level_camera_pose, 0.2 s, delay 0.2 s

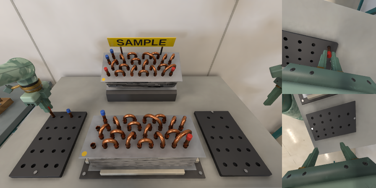R 436 303 270, 0 100 -1, -1 1 100, 70. L -440 445 414, 0 100 1, 0 -1 100, 14. Base. Head 0 41. Camera 526, 0 65 76, 100 0 0
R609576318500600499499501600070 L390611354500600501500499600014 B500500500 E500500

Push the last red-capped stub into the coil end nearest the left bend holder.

R609576317 L391594352500600501499499600000
